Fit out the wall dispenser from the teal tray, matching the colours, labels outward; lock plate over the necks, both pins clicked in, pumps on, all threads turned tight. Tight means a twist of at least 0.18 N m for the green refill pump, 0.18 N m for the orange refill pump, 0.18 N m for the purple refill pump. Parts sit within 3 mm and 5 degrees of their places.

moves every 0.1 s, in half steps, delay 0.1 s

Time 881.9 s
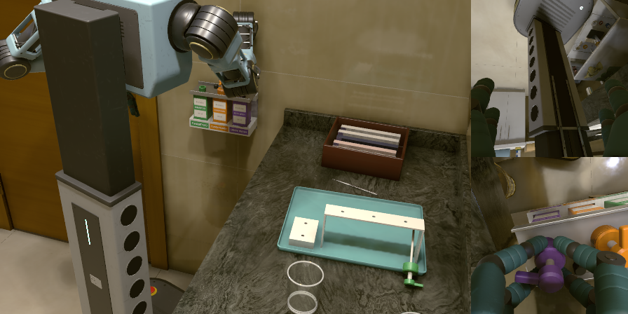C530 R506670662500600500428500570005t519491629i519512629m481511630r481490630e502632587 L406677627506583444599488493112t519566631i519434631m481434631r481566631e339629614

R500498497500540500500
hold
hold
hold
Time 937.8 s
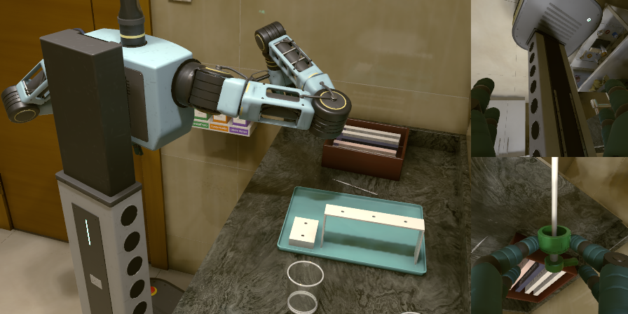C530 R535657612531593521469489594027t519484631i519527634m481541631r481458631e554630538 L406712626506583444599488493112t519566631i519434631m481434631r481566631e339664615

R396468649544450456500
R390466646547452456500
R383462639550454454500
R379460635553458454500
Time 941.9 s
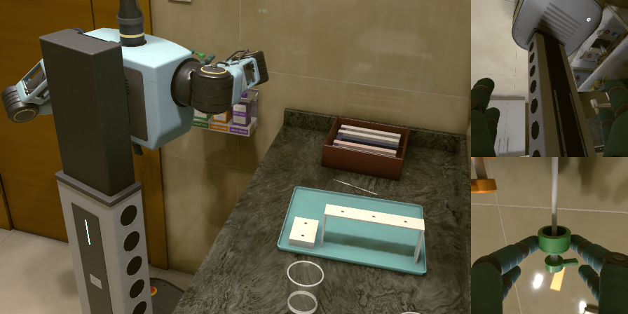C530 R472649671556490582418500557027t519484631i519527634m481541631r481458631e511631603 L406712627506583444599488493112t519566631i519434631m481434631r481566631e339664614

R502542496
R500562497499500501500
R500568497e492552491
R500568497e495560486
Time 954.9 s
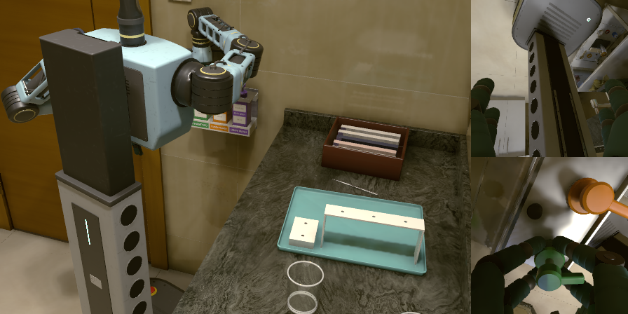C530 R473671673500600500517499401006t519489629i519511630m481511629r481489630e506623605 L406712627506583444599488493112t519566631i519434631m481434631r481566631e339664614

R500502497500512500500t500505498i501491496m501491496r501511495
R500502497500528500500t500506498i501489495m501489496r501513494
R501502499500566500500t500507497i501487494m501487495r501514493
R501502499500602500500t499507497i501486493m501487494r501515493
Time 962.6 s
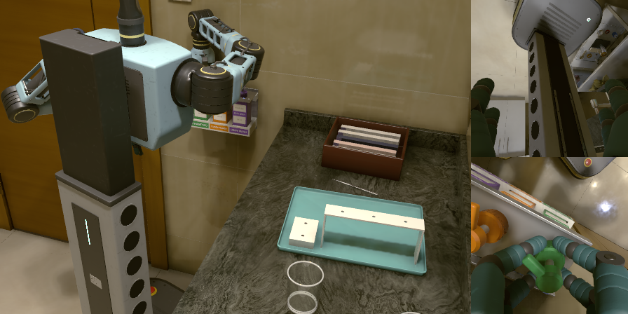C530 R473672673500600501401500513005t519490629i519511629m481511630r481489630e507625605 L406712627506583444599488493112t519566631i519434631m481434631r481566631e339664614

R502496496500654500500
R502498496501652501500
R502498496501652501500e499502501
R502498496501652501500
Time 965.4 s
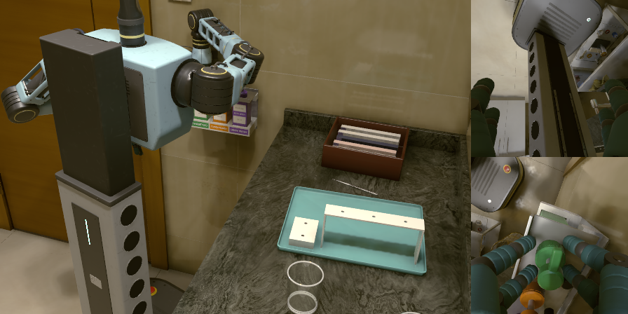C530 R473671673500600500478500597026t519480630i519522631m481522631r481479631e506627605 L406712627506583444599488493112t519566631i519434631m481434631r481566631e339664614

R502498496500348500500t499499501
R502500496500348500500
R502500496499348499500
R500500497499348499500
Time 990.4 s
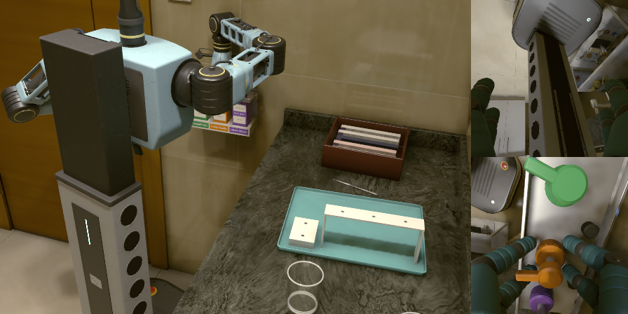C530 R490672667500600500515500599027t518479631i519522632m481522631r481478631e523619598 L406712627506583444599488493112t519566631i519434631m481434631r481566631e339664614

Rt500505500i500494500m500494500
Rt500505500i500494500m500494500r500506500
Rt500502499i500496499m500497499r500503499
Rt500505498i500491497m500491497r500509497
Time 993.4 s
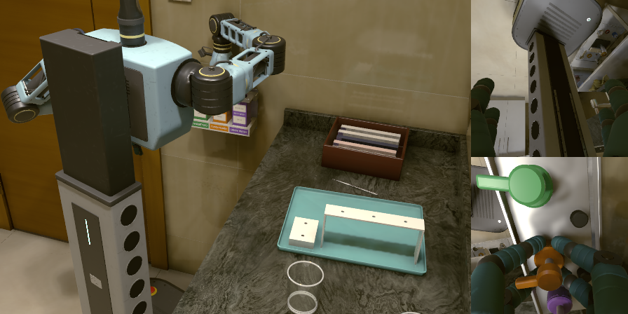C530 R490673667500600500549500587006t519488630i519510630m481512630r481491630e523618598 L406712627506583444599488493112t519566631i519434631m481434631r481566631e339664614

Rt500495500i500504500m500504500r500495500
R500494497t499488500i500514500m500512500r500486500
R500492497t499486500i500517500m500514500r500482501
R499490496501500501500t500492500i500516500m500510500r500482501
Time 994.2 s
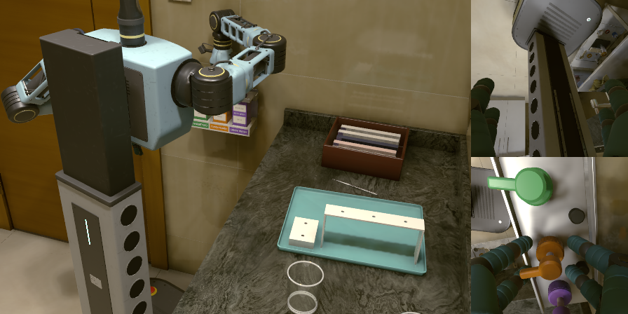C530 R490667667499600500549500587035t519475631i519526631m481526631r481473631e523617598 L406712627506583444599488493112t519566631i519434631m481434631r481566631e339664614

R489442483500480497500i500499500
R477442467502456493500
R459442445502426490500r500501500
R446440427503402486500
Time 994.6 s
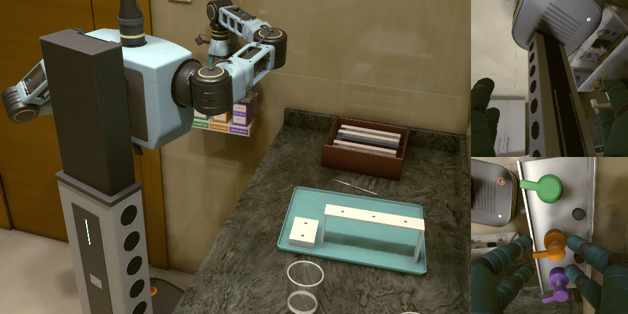C530 R487659664502600501533498595034t519475631i519526631m481525631r481474631e524612597 L406712627506583444599488493112t519566631i519434631m481434631r481566631e339664614

R438438413501386483500
R435436407501378480500
R438440407501378480500e509464486
R444444413501384483500e508444479
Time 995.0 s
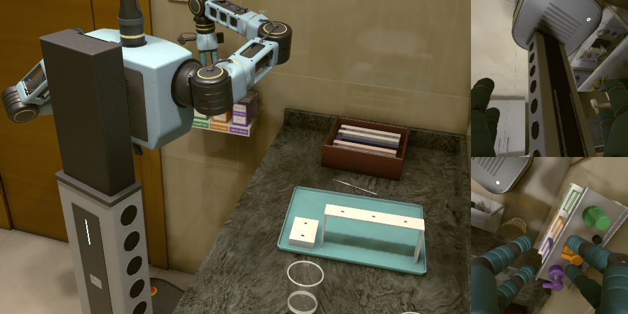C530 R477650651509599506472496596034t519475631i519525631m481525631r481475631e526608594 L406712627506583444599488493112t519566631i519434631m481434631r481566631e339664614

R454456425500402486500e509448478
R467468441500424489500e505458482
R482480460499450493500
R489490477
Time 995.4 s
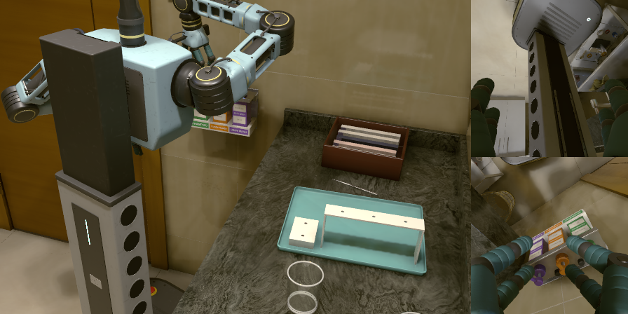C530 R472644641512598512432499574034t519475631i519525631m481525631r481475631e527601591 L406712626506583444599488493112t519566631i519434631m481434631r481566631e339664614

hold
hold
hold
R500498497
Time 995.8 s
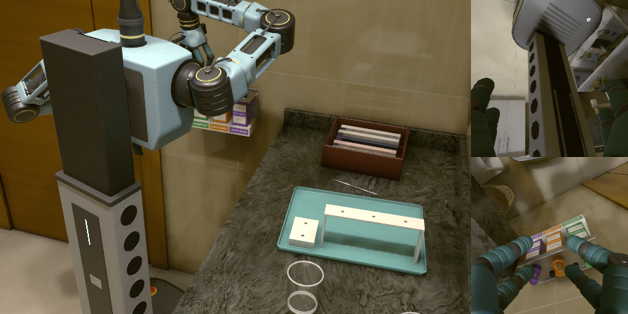C530 R471643640512599512429500570034t519475631i519525631m481525631r481475631e527600591 L406712627506583444599488493112t519566631i519434631m481434631r481566631e339664614

hold
hold
hold
hold
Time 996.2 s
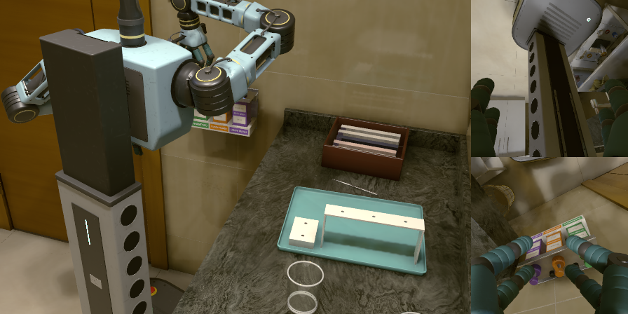C530 R471643641512599512429500570034t519475631i519525631m481525631r481475631e527600591 L406712627506583444599488493112t519566631i519434631m481434631r481566631e339664614

hold
hold
hold
hold
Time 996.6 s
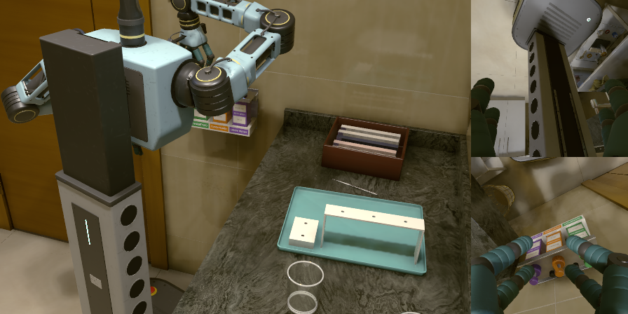C530 R471643641512599512429500570034t519475631i519525631m481525631r481475631e527600591 L406712627506583444599488493112t519566631i519434631m481434631r481566631e339664614

done
